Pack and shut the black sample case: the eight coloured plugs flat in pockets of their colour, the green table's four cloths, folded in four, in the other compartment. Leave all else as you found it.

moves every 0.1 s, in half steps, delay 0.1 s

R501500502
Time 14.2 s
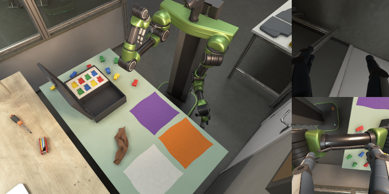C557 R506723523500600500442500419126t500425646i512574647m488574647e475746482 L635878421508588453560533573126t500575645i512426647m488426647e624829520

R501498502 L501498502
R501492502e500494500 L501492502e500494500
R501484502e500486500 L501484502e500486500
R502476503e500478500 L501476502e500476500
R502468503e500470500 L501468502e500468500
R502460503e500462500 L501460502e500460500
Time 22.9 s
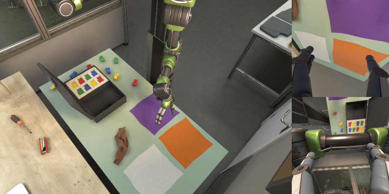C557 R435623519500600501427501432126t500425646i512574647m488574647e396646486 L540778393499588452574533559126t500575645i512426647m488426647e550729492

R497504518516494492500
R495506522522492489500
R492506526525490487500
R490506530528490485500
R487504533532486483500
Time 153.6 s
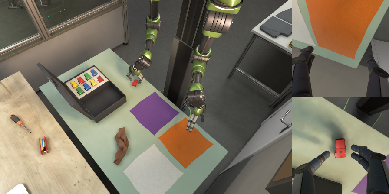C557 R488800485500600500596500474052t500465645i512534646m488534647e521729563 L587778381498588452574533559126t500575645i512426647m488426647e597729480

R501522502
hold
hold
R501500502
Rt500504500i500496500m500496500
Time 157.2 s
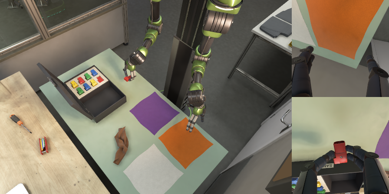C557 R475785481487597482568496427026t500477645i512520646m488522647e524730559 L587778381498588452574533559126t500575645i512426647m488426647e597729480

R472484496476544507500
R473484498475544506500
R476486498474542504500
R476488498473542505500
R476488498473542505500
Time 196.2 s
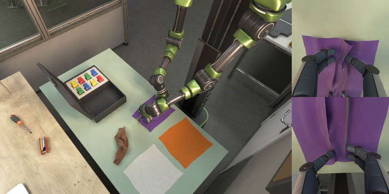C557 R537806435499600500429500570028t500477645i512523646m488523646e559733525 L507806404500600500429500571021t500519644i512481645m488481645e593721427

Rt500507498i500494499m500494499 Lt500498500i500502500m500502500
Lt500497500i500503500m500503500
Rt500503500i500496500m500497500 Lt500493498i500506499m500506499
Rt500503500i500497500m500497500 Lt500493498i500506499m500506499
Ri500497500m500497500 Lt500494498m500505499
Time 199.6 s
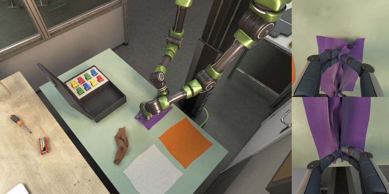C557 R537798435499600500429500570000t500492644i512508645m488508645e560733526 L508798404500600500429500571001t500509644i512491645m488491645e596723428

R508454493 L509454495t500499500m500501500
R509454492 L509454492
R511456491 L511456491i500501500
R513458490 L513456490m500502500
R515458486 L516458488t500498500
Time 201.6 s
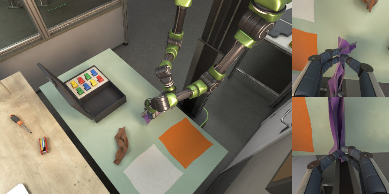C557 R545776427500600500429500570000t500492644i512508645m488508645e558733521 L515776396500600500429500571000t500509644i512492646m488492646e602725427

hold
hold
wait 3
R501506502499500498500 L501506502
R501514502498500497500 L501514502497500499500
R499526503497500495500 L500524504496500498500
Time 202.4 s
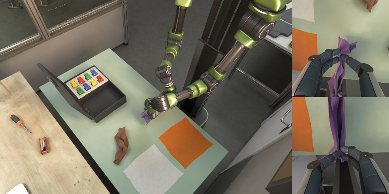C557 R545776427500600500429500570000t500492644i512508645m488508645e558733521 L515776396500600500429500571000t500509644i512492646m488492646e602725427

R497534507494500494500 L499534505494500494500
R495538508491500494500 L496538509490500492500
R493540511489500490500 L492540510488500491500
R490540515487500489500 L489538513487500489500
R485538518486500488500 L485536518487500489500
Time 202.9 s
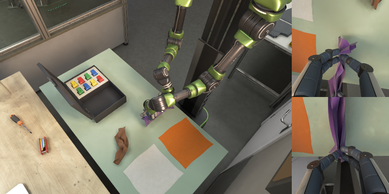C557 R544784428505600495429507570000t500492644i512508645m488508645e559733524 L514784397505600494429508570000t500508644i512492646m488492646e600725429

R483534522486500488500 L483534522486500488500
R481532523486500488500 L481532523485500486500
R481532526485500486500 L479530524485500486500
R479530524485500486500 L478528525485500486500
R479530527485500486500 L479528527486500488500
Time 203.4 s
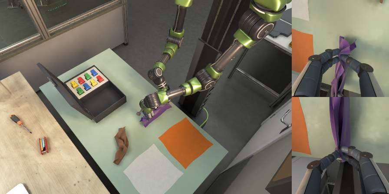C557 R540790431513598486430519569000t500492644i512508645m488508645e561733528 L511790401513598485430520569000t500508644i512492646m488492646e595723430

R477528528486500488500 L479526527486500488500
R477526528486500488500 L477526528486500488500
R477524528486500488500 L475524529486500488500
R475524529486500488500 L476522531486500488500
R475522529487500489500 L475520532487500489500
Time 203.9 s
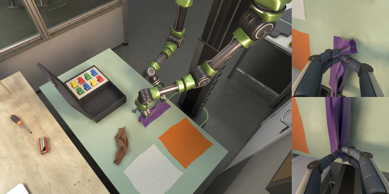C557 R536796436522594475433533566000t500492644i512508645m488508645e562733530 L506796406523594475433533566000t500508644i512492646m488492646e586718432

R474520530488500488500 L475520532487500489500
R475520532489500490500 L474520530489500490500
R475518532489500490500 L474518530489500490500
R474516530489500490500 L474514530490500492500
R478512525490500492500 L481510526491500494500
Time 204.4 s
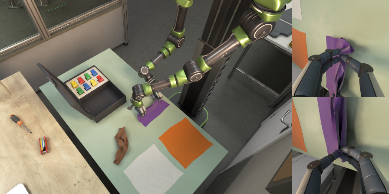C557 R531800442530590467436544563000t500492644i512508645m488508645e562733530 L501800412530590467436544563000t500508644i512492646m488492646e574710434

R482510520494500494500 L488504519494500494500
R491506512 L497502511
hold
R502500503500500500500
L505496501
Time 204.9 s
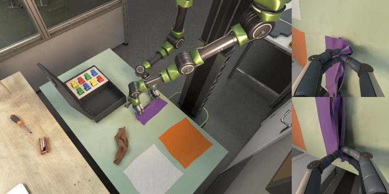C557 R527802446533587463438550561000t500492644i512508645m488508645e561733528 L497802415534587463438550561000t500508644i512492646m488492646e561696435

hold
hold
hold
Ri500499500 Lm500502499
R502498499t500495501i500505501m500505501 Lt500504500i500496500m500496500
Rt500483502i500516502m500516502 Lt500516501i500484501m500484501e508512502
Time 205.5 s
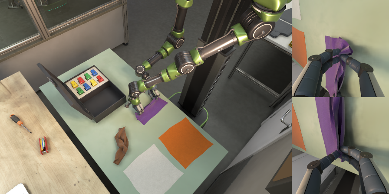C557 R527802446534587463438550561000t500492644i512508645m488508645e561733529 L497802415534587463438550561000t500509644i512492646m488492646e560695435

Rt500476502i500523501m500523501 Lt500524501i500477501m500476501
Rt500480501i500520500m500520500 Lt500521501i500480501
Rt500488500 Lm500488500
Rm500505500
hold
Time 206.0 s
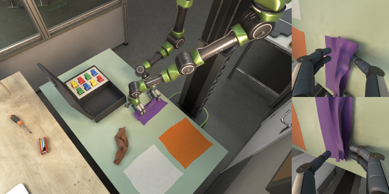C557 R527802446534587463438550561050t500466646i512533646m488533647e561734528 L498802415534587463438550561049t500534646i512468647m488468647e561697436

hold
R503498501 L503496501
R501496502
L503494501
R501494502 L504492502
R501494502 L502490503
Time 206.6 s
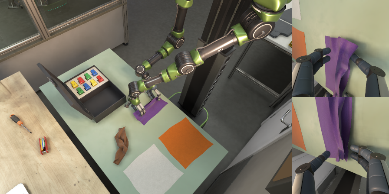C557 R527802446533587463438550561050t500466646i512533646m488533647e561734529 L497802415534587463438550561050t500534646i512468647m488467647e561696436

R501492502 L504490502
R499490503502500503500 L502488503503500505500
R499486503507500508500 L502486503507500508500
R499482505512500512500 L502482503512500512500
R499476505514500512500 L500476504513500513500
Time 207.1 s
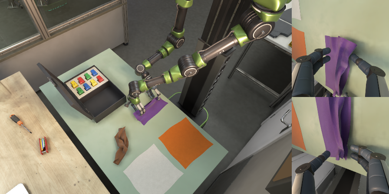C557 R526800447532588465437547562050t500466646i512533646m488533647e562734529 L497800416532588465437547562050t500534646i512468647m488467647e566703436

R499474505515500514500 L500472504515500514500
R498472504515500514500 L499470505515500514500
R499470503515500514500 L499468503515500514500
R499470503515500514500 L501468502515500514500
R503468501517500516500 L504468500517500516500
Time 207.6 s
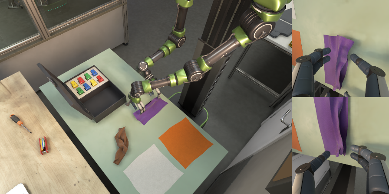C557 R525795448523594475433534566050t500466646i512533646m488533647e563734531 L496795417523594475433534566050t500534646i512468647m488467647e576712435

R503468498518500517500 L504470500518500517500
R505468497519500519500 L506470499518500517500
R507470496519500519500 L507470496519500516500
R507470496520500518500 L508468493520500518500
R508470493519500516500 L508468493520500518500
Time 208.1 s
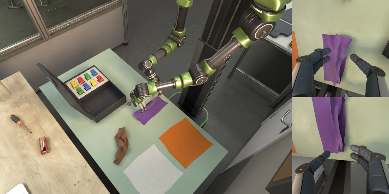C557 R525789448511599487430517569050t500466646i512533646m488533647e564733532 L496789417511599487430517569050t500534646i512468647m488467647e584718434

R509468492519500516500 L509468492520500518500
R509468492518500517500 L509470492518500517500
R508476493513500513500 L509478495513500513500
R505486497
hold
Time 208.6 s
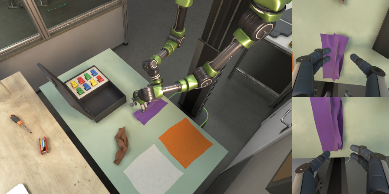C557 R526784447500600499429501570050t500466646i512533646m488533647e562734531 L497783416500600499429500570050t500534646i512468647m488467647e591721432

hold
hold
hold
R511502496t500504500i500496500m500496500 L508500493t500496500i500503500m500504500
R523506491501500502500t500503499i500498500m500498499 L515504486500502500500t500497499i500503499m500503499
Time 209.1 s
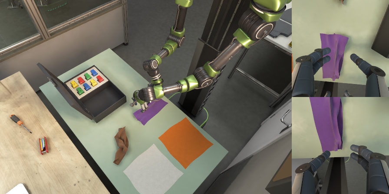C557 R526783447500600500429500570050t500466646i512533646m488533647e562734530 L497783416499600500429499570049t500534646i512468647m488467647e592722432

R536514483t500506499i500496500m500495499 L526512473501506502500t500497500i500503500m500503500
R547522477502502503500t500501500i500499500m500499500 L533520466503508501500t500497500i500503500m500502500
R551530472t500504500i500497500m500497500 L536528462504508502500t500500501i500500501m500500501
R551538472501502502500t500500501i500499500m500500501 L536536462504508502500t500499500i500501500m500501500
R546544472503502501500 L534544463502508503500i500500499
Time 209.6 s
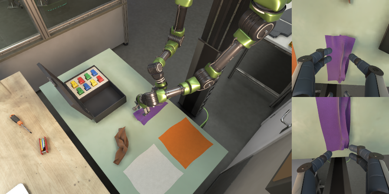C557 R535788442498600501429498571040t500471645i512529646m488528646e562734531 L503787409498600502432498573043t500530646i512471647m488471647e595723429

R541550475503502501500 L531550467501508502500i500500499
R531554479501502502500t500499500 L527556475501506502500
R525556483 L523558479
R516550488 L517552485
R509540492 L511542491t500501500
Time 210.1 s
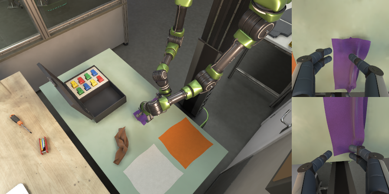C557 R541798438498600503430496571042t500470646i512529646m488529647e561734529 L507798404498600503435496576041t500530646i512471646m488471647e596723427

R504526495 L507526496
hold
R503504501
hold
hold
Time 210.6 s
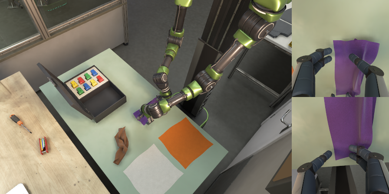C557 R541802437497600502430497571042t500470646i512529646m488529647e561734528 L508802403497600503435496576042t500530646i512471646m488471647e595722426

hold
R501506502 L501506502
R501514502 L501514502
R501520502 L501518502
R500520500 L501518502
R502516499 L503516501
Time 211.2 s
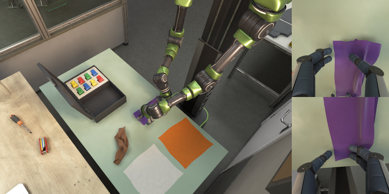C557 R541804437498600502430497571042t500470646i512529646m488529647e561734528 L508804403497600503435496576042t500530646i512471646m488471647e594722426

R502512499 L503512501
hold
hold
Lm500499501
hold
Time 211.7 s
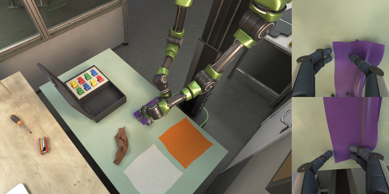C557 R541806436498600502430497571041t500471645i512529646m488529647e560733527 L508806403498600503435496576042t500530646i512471646m488472646e593721425

Rt500498500m500499499 Li500500501
hold
R500506504t500501500i500499500m500498500 L501504502t500498499m500501500
R499506505t500504500i500497500m500497500 L499504503t500495499i500503500m500503500
R497504507m500497500 L496504505
R496506509 L495504508m500503500
R495506510t500503500i500498500m500497500 L495504508t500498500i500503500m500503500
R495506510t500504500i500498500 L496504509t500498500i500503500m500504500
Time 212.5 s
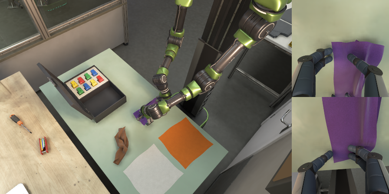C557 R541806437498600502430497572036t500473645i512526646m488526646e561734527 L508806403498600502435497576036t500526645i512472646m488473646e593721425

R495504510m500498500 L496504509t500498500
R495504510t500504500i500498500m500498500 L496502509t500498500i500503500
R495504510t500503500i500498500m500498500 L496502509t500498500i500504500m500503500
R495504510t500503500i500498500m500498500 L496502509t500498500
R496504509t500503500i500498500m500498500 L496502509t500498500i500504500m500503500
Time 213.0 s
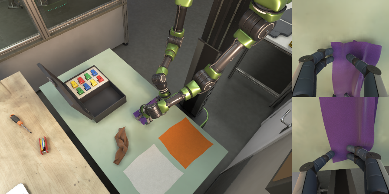C557 R540806438498600502430497571029t500477645i512523646m488522646e561734528 L507806404498600502435497576030t500523645i512475646m488477646e592720425

R496504509i500498500 Lt500498500
Rt500503500i500498500m500499500 L498502508t500498500i500503500m500502500
R498504508i500498500m500499500 Lt500498500i500503500m500502500
R498504508t500503500m500498500 L499502505t500498500m500502500
Ri500498500 L499502505t500498500i500502500m500502500
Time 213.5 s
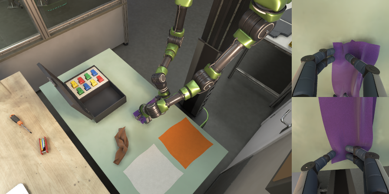C557 R539806439498600502430497572023t500480644i512520646m488520646e561734529 L506806405497600503435496576024t500520644i512479646m488480646e592720426

R497504507t500502500 L499502505i500502500m500503500
R497504507t500502500m500499500 L499502505t500498500i500502500
R497504507i500499500m500499500 L499502505i500502500
R497504507t500502500i500499500 L500502507t500498500i500502500m500502500
R497504507m500499500 Li500502500
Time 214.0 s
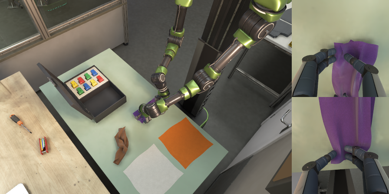C557 R539806439498600502430497572018t500482644i512518646m488517645e561734529 L505806406497600503435496576018t500517644i512481646m488483646e591720426

Ri500499500 L500502504i500502500m500502500
Rt500501500 Lt500499500i500502500
R500504504m500499500 Lt500499500m500502500
Rt500501500 Lt500499500
Lt500499500i500501500
Lt500499500m500501500
Ri500499500 Lt500499500i500501500
Rt500503500 Lt500498500i500502500m500502500
R500502504t500503499i500498499m500498500 Lt500497499i500503500m500502500
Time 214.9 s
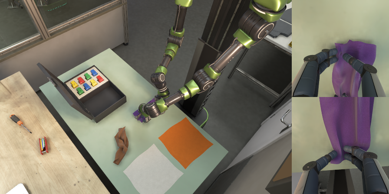C557 R538806440498600502430497572015t500484644i512516646m488515645e561734529 L505806406497600503435496576012t500514644i512485645m488486645e591720426

Rt500503499 Lt500497499m500503500
Rt500503500i500498500m500498500 L503500501t500497499i500503499
R501500502t500502500 Li500502500m500502500
Ri500498500m500499500 Lt500498500i500502500m500502500
Rt500502500i500498500m500498500
Lt500498500i500502500m500502500
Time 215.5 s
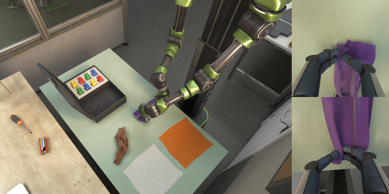C557 R538806440498600502430497572009t500488643i512514645m488513645e561734529 L505806406497600503435496576005t500510643i512489645m488489645e591720426

Ri500498500
Rt500502500i500498500m500498500 Lt500498500i500502500m500502500
Ri500498500
Rm500498500 Lt500498500i500502500m500502500
Rt500502499i500498500m500498500 Lm500503499
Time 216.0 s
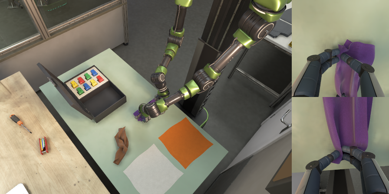C557 R538806440497600502430497571005t500490644i512512645m488511645e561734529 L505806406497600503435496576001t500509643i512490645m488491645e591720426

Ri500498500 Lt500498499
Rm500498500 Lt500497499i500502499
hold
Rt500502500i500499500
hold
Ri500499500
Ri500498500m500498500
Rt500502499
hold
Rt500503499
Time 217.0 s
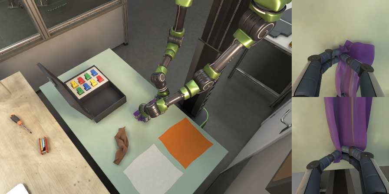C557 R538806440497600502430497571001t500491644i512509645m488509645e561734529 L505806406497600503435496576000t500508643i512492645m488491645e591720426

R503496501t500502500 L501494502t500499500i500501500
R503486501 L501486502
R503472501 L503472501
R502458499 L503456501m500502500
R503448498i500499500m500498500 L504446500
R505442497 L505440497
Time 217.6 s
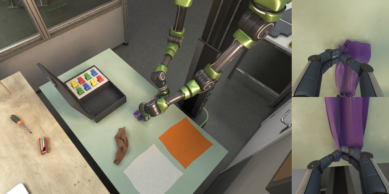C557 R538802440497600502430497572000t500492644i512509645m488509645e562734530 L505802406497600503435496576000t500507644i512492645m488493645e593721427

R509440495499502498500 L509440495499500498500
R511440491 L509440492497498499500
R513442487499502498500t500502499 L510440489
R517444485499502498500 L512442488499498498500
R517446482i500499500 L515444486498498497500
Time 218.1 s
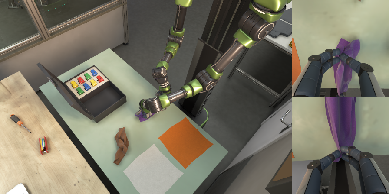C557 R540790438498600501431498572000t500492644i512509645m488508646e562734530 L506790405497600502434497575000t500508644i512492645m488493646e596723428

R519446481499502498500 L517444485
R520446479499502498500 L517444485499498498500
R521446480499502498500 L516444483499498498500
R521446480497502499500 L517446482499496498500
R521446480 L517446482
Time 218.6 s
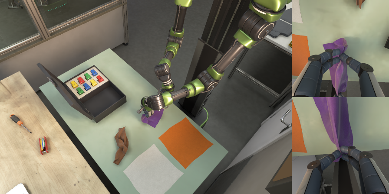C557 R543779434499600501432499573000t500492644i512509646m488508646e561734528 L509779402499600501433499575000t500508644i512492645m488493646e598724428

R521446480499502498500 L518446484
R519446481 L518444484
R519446481 L518446484
R519446481 L519446481
R521446480 L519446481
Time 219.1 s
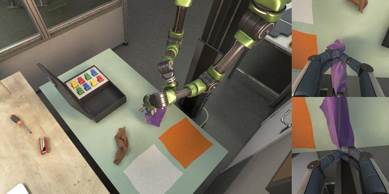C557 R547768430500600500433500574000t500492644i512509646m488508646e560733524 L513768398499600501433499574000t500508644i512492645m488493646e600724427

R521446480 L521446480
R521446480 L521446480
R521446480 L521446480
R521446480 L521446480
R521446480 L521448480
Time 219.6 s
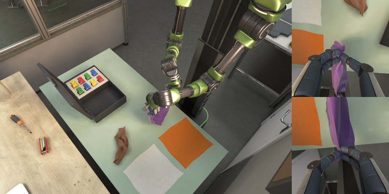C557 R551758426500600500432500574000t500492644i512509646m488508646e558733518 L517757393499600501433499574000t500508644i512492645m488493646e600724425

R520452483 L521452480
R517460485 L518460484
R513472490 L513472490
hold
L504492500
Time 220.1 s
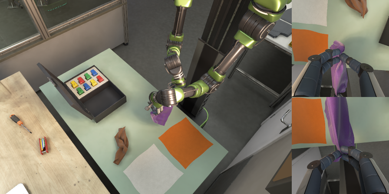C557 R554749422500600500432500574000t500492644i512509646m488508646e558732511 L520749390499600501433499574000t500508644i512492645m488493646e599723422

hold
hold
hold
hold
hold
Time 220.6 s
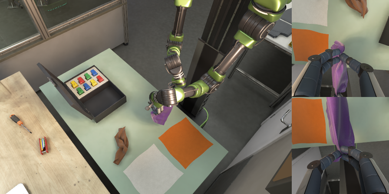C557 R554749422500600500432500574000t500492644i512509646m488508646e557732510 L520749390499600501433499574000t500508644i512492645m488493646e599723422

hold
hold
hold
R498508508 L497508507
R494520513 L493520511
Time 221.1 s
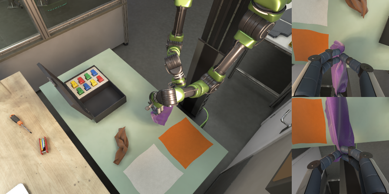C557 R554749422500600500432500574000t500492644i512509646m488508646e557732511 L520749390499600501433499574000t500508644i512492645m488493646e599723422

R486536520 L485536518499500498500
R481548526 L479546524
R476554531 L474552530
R475556532 L472556531498500501500
R473556533 L472556531
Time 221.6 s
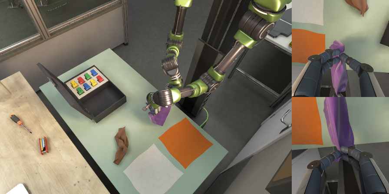C557 R551757426500600500433500574000t500492644i512509646m488508646e558733516 L516757393500600500432500574000t500508644i512492645m488493646e599723424

R475556532 L473554533
R473556533 L473554533
R473554533 L471554534
R472554535 L470552535
R471552536 L470552535
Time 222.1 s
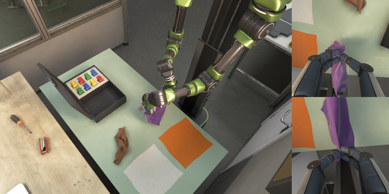C557 R545770433500600500433500574000t500492644i512509646m488508646e560734525 L510769401500600500433500574000t500508644i512492645m488493646e598724427

R471550536 L469550537
R469550537 L469550537
R469548537 L469548537
R468548536 L469548537
R469546537 L467548539
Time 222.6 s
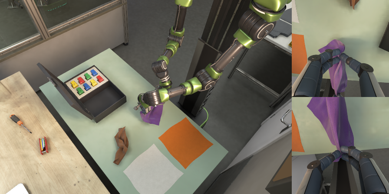C557 R539779440500600500433500574000t500492644i512509646m488508646e562734530 L504779407500600500433500574000t500508644i512492645m488493646e595723429

R467546539 L467548539
R465544540 L465546540
R465544540 L465544540
R465542542 L463540543
R465538542 L463536543
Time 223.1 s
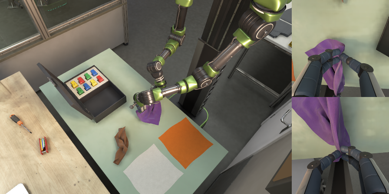C557 R531789448500600500433500574000t500492644i512509646m488508646e565733534 L496789416500600500432500574000t500508644i512492645m488493646e588720431

R469530537 L469530537
R476522531 L475520529
R486512520 L486512520500500500500
hold
hold
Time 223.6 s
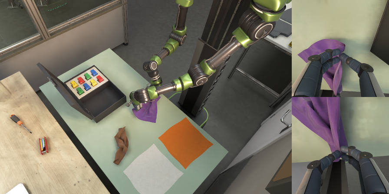C557 R526794454500600500433500574000t500492644i512509646m488508646e566733535 L491794421500600500433500574000t500508644i512492645m488493646e584717432

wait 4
R502498499
hold
hold
hold
R508500493 L506494494
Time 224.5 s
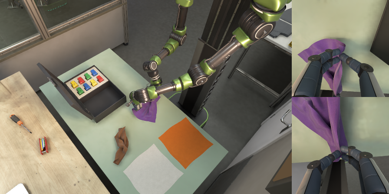C557 R526794454500600500433500574000t500492644i512509646m488508646e566733535 L491794422500600500433500574000t500508644i512492645m488493646e583717432

R515500486 L513488487
R527500475 L522480478
R534498468 L532476471
R539498460 L535476465
R542500458 L538482463
